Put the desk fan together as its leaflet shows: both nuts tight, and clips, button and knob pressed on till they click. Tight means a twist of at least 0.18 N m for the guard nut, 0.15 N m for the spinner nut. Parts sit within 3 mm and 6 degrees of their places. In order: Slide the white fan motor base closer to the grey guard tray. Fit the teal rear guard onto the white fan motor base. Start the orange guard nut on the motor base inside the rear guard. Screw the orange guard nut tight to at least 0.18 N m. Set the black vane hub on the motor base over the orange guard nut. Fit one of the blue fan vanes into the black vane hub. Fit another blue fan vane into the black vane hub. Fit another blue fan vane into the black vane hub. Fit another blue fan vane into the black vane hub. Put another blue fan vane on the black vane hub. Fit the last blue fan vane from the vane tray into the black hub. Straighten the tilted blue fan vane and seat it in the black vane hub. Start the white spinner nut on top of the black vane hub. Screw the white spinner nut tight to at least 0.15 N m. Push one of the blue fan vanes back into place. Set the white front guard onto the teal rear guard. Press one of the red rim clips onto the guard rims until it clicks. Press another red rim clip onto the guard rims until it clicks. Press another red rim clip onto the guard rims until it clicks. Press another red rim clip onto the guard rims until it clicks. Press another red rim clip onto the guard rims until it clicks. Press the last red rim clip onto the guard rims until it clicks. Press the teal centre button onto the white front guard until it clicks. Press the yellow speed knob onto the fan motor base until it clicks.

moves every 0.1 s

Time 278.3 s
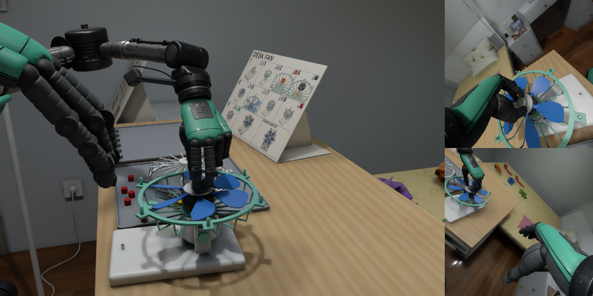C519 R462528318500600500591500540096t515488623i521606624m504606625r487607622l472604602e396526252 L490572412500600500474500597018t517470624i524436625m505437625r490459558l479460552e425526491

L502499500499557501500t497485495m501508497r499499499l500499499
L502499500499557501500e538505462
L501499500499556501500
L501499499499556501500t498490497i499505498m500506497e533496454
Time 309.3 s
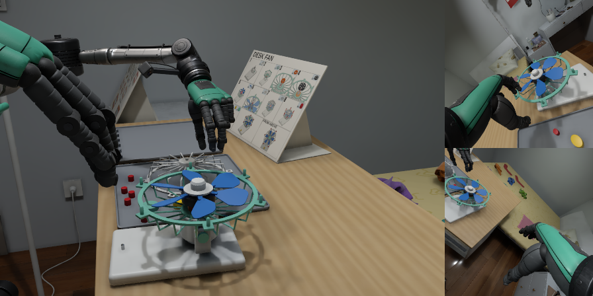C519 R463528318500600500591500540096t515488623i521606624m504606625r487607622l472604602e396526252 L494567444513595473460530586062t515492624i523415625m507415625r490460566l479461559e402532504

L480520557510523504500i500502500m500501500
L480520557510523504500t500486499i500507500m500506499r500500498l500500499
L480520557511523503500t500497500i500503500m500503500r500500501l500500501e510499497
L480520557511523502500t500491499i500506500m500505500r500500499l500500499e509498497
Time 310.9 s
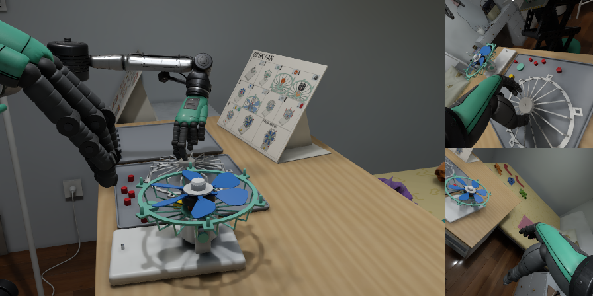C519 R463528318500600500591500540096t515488623i521606624m504606625r487607622l472604602e395526252 L477590493499600501522499597052t515487624i523420625m507420625r490460566l479461560e407534502

L500515500
L499513500
L500508500
hold
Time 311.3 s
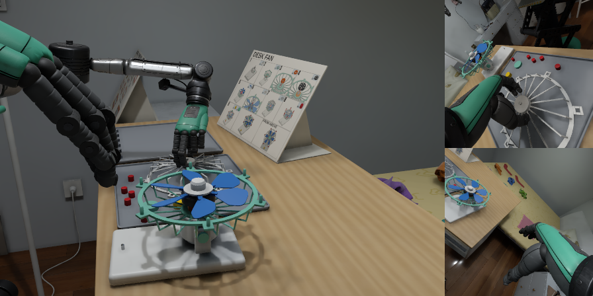C519 R463528318500600500591500540096t515488623i521606624m504606625r487607622l472604602e395526252 L477594493500600501522499597052t515487624i523420625m507420625r490460566l479461560e407535502

hold
Lt500497500i500503500m500503500
Lt500495500i500505500m500505500
Lm500505500
Lt500496500i500505500m500505500
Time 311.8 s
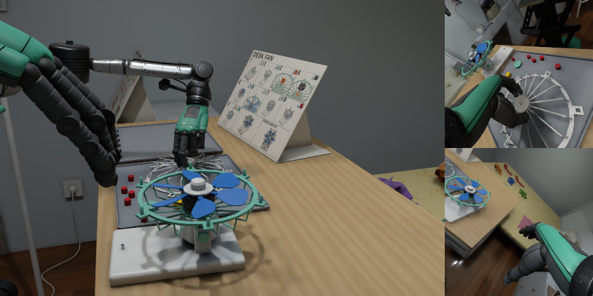C519 R463528318500600500591500540096t515488623i521606624m504606625r487607622l472604602e395526252 L477594493500600501522499597043t515482624i523424625m507424625r490460566l479461560e407535502

Lt500496500i500505500m500505500
Lm500505500
Lt500497500i500504500m500505500
Lt500501500i500505500m500501500
hold
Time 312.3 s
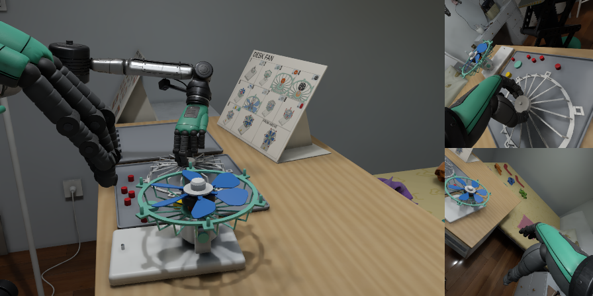C519 R463528318500600500591500540096t515488623i521606624m504606625r487607622l472604602e395526252 L477594493500600501523499597036t515480624i523429625m507429626r490460566l479461560e407535502

Lt500498500i500500499m500502499
Lt500491499i500501499m500504499r500500499l500500498
Lt501489499m500505499r500500497l501500497
Lt501491499i500503500
Lr500500497l501499497
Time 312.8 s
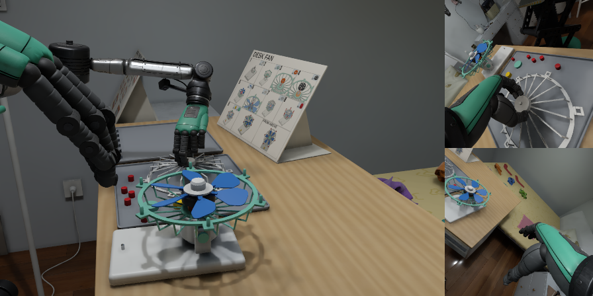C519 R463528318500600500591500540096t515488623i521606624m504606625r487607622l472604602e395526252 L477594493500600501522499597035t515479624i524430625m507429625r490460564l479461557e407535502

Lr500500497
Lt500492498i499504499m499505498l500500498
Lt500491498r500500497l500500498
L499499500m500506498l500500498
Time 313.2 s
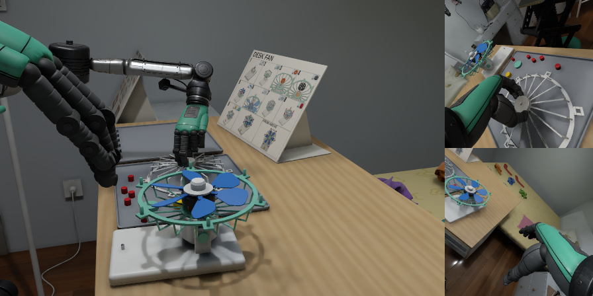C519 R463528318500600500591500540096t515488623i521606624m504606625r487607622l472604602e395526252 L477594493500600501522499597034t515480624i524431625m506430625r490460561l479460555e407535502

L499494500m500505499r500499497l500499498
L500488500t501490499l500499498
L500475500500499500500r500499498l500499498
L500462499500497500500m500506498
